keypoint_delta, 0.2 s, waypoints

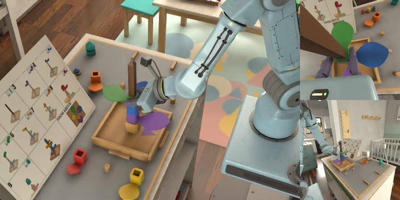R -35 871 890, -80 50 32, 37 1 93, 40. Base. Camera 1036, 1 71 70, 100 -1 0

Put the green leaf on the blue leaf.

R500499501497501490502501506 B500500500
